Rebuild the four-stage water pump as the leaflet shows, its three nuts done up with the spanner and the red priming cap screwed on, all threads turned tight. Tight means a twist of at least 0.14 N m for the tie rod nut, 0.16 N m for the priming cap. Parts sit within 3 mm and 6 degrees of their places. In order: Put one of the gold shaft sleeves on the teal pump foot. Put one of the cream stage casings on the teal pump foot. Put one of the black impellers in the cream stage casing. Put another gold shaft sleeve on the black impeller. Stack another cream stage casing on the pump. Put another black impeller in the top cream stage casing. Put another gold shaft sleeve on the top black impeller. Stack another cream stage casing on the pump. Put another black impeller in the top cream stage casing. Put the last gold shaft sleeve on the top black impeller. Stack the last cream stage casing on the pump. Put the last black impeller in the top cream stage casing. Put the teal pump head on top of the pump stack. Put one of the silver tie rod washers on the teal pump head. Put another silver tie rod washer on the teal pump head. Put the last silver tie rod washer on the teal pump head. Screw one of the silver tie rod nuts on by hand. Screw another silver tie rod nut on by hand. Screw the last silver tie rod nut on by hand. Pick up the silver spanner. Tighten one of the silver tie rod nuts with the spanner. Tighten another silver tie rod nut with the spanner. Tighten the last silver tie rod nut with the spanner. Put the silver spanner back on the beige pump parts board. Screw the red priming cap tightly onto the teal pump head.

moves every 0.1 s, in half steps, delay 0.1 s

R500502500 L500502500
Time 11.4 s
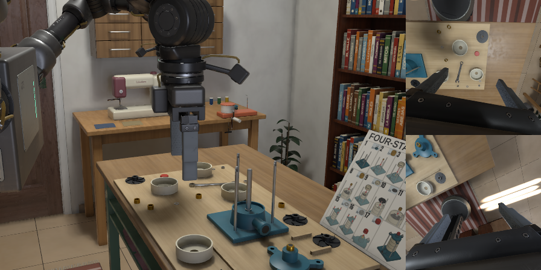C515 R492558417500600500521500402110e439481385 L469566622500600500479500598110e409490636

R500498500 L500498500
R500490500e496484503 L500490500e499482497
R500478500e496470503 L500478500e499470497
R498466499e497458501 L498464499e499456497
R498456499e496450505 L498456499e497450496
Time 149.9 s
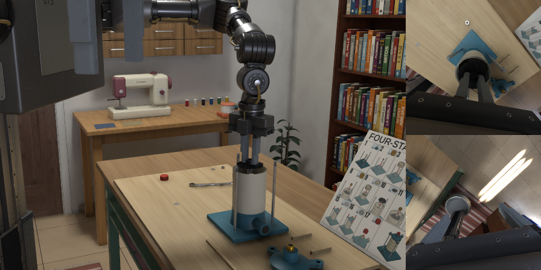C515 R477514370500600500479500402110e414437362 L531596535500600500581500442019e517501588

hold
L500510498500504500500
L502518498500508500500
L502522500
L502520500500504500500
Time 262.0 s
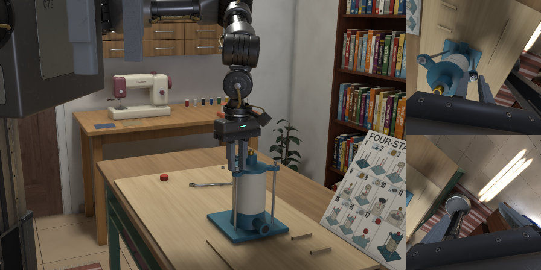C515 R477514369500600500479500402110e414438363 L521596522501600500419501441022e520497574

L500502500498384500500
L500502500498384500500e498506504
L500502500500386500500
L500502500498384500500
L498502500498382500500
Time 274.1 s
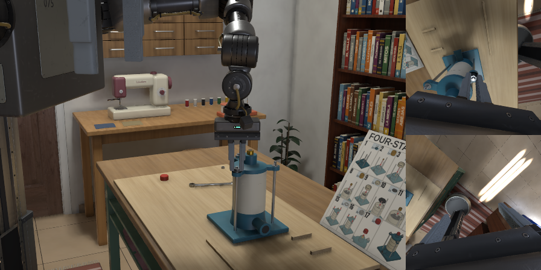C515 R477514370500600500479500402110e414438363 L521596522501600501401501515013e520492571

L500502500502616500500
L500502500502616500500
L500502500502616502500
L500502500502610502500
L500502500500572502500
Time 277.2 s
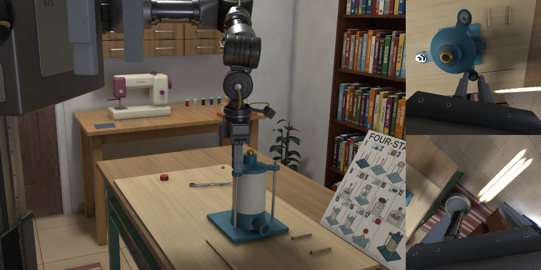C515 R477514369500600500479500402110e414438362 L521596522502600500517500401022e520501576

Re498498504 L500502500498384500500e500492500
L500502500500384500500e502480494
L500502500500384500500
L500502500498382500500
L500504500498384500500e500498504
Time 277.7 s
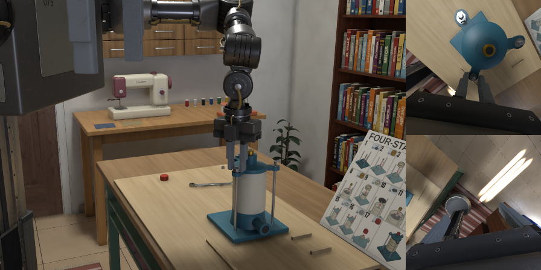C515 R477514369500600500479500402110e414438362 L521596522501600501592499461022e520502576

Re498496506 L500502502498384500500e500480496
L500502502500384500500
L500502500500392500500
L498502498500430500500
L500502500500470498500
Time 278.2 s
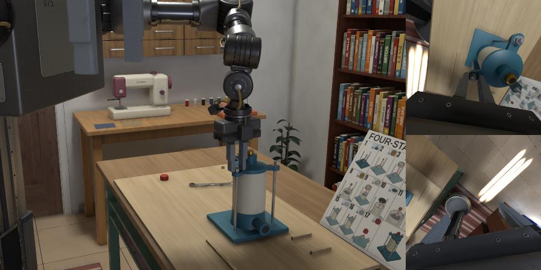C515 R477514370500600500479500402110e414438362 L521596522501600501583499556022e520503576

hold
hold
hold
L500502500498500500489
hold
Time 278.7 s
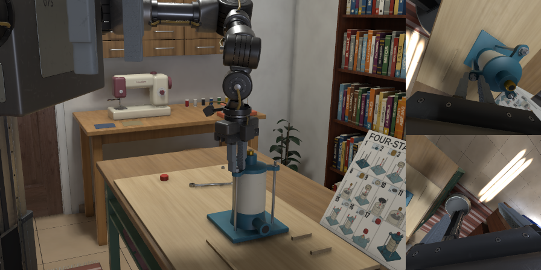C515 R477514370500600500479500402110e414438362 L521596522502600501575498566022e520503576

hold
hold
hold
hold
L500502500502524500500e504484494
L500502500502566500500
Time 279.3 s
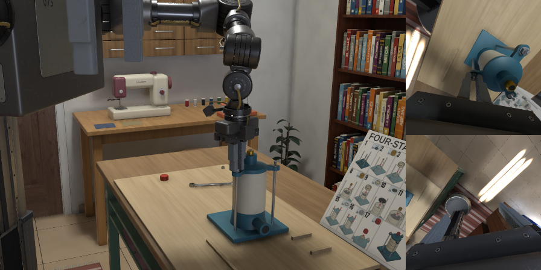C515 R477514369500600500479500402110e414438362 L521596522502600500576499565013e520504577

L500502500502600502500
L500502500502614502500e502476496
L500502502502616500500
L500502502502616500500
L500502502502616500500e500478494
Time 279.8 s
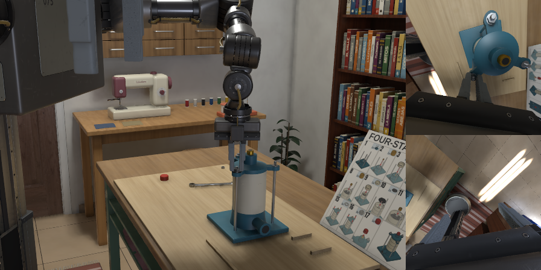C515 R477514369500600500479500402110e414438362 L521596522501600500596499474013e520500575

L500502502502616500500
L500502502502618500500
L500502500502616500500e500476490
L500502500502616500500
L500502500502614500500
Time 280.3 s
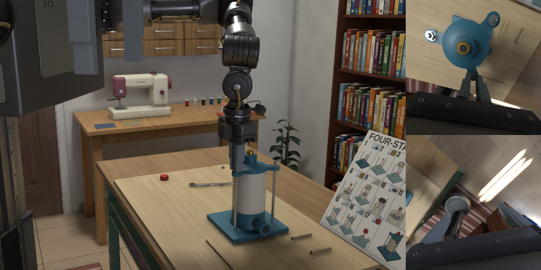C515 R477514369500600500479500402110e414438363 L521596522501600501539500408013e520497573

L500502500502616500500e500474494
L500502500502616500500
L500502500502616500500
L500502500502616502500
L500502500502616502500e498492500
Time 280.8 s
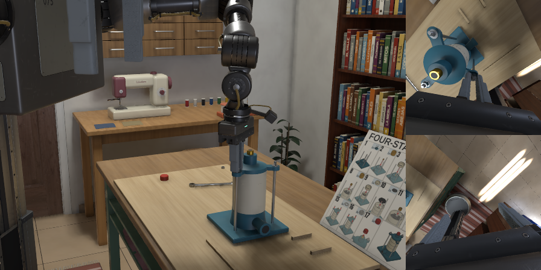C515 R477514369500600500479500402110e414438362 L521596522502600501444501417013e521493571

L500502500502616500500
L500502500500616500500
L500502500500614500500
L500502500502616502500e500500504
L500502500502614500500
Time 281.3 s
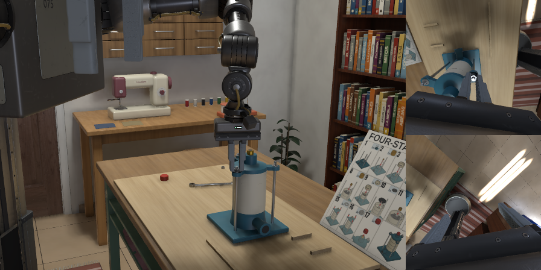C515 R477514370500600500479500402110e414438363 L521596522502600500400502504013e520492571

L500502500502614500500
L500502500502616500500e500496502
L500502500502618502500
L500502500502616502500
L500502500500592500500
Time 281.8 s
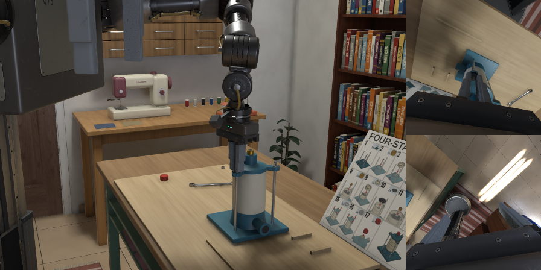C515 R477514370500600500479500402110e414437362 L521596522501600501458500591013e521492571

L500502500500550500500
hold
hold
hold
L500502500500498500509
hold
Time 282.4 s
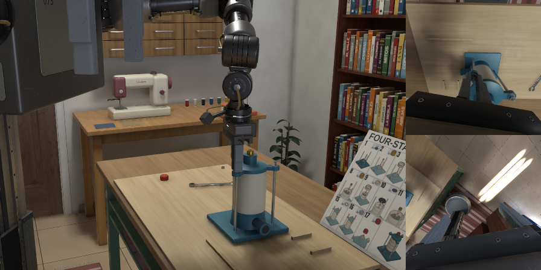C515 R477514369500600500479500402110e414437362 L521596522501600500479500598013e521492571

hold
hold
L498502500500480500500
L498502500500442500500
L500502500500414500500
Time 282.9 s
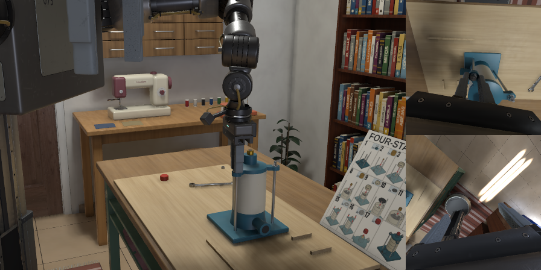C515 R477514369500600500479500402110e414437362 L521596522501600500474500597022e521492571

L502502502498400500500
L500504500498400498500
L500504502500400498500e500504508
L500502500500420500500
L500502500500458500500
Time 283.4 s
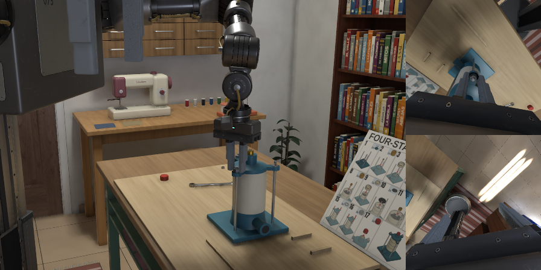C515 R477514370500600500479500402110e414437362 L521596522502600501409501541022e521496573

hold
hold
hold
L500502500500500500489
hold
